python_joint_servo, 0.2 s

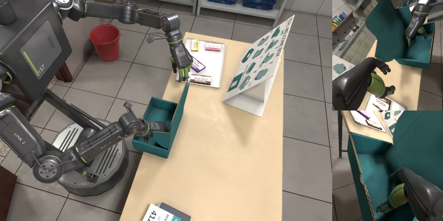R joints 45 24 -57 89 41 -61 13, 529 -40 815, 1 -1 -100, 78 63 0, 62, tips 14 -7 124, 14 97 126, 6 43 74, -10 40 66, -21 39 60. L joints 50 44 -38 93 70 -74 -13, 545 216 945, 1 -1 -100, -72 69 -2, 42, tips 15 -18 124, 24 -75 125, 7 -76 125, -10 -41 66, -21 -39 60. Torso joints 428. Base. Camera 706 -498 1759, -16 53 -83, 96 29 0
right.servo_j([0.787, 0.415, -1.003, 1.557, 0.708, -1.073, 0.228])
right.gripper.move(0.062)
right.move_thumb(0.014, -0.007, 0.124)
right.move_index(0.014, 0.097, 0.126)
right.move_middle(0.006, 0.043, 0.074)
right.move_ring(-0.010, 0.040, 0.066)
right.move_little(-0.021, 0.039, 0.060)
left.servo_j([0.865, 0.762, -0.662, 1.628, 1.213, -1.283, -0.218])
left.gripper.move(0.042)
left.move_thumb(0.015, -0.018, 0.124)
left.move_index(0.024, -0.075, 0.125)
left.move_middle(0.007, -0.076, 0.125)
left.move_ring(-0.010, -0.041, 0.066)
left.move_little(-0.021, -0.039, 0.060)
torso.move(0.428)
base.move(0.000, 0.000, 0.000)

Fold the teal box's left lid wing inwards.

right.servo_j([0.775, 0.412, -1.013, 1.534, 0.707, -1.064, 0.220])
right.gripper.move(0.069)
right.move_thumb(0.016, -0.010, 0.124)
right.move_index(0.016, 0.105, 0.124)
right.move_middle(0.006, 0.043, 0.073)
right.move_ring(-0.010, 0.041, 0.066)
right.move_little(-0.021, 0.039, 0.059)
left.servo_j([0.898, 0.718, -0.667, 1.557, 1.179, -1.264, -0.204])
left.move_thumb(0.015, -0.018, 0.125)
left.move_index(0.024, -0.076, 0.125)
left.move_little(-0.021, -0.040, 0.059)
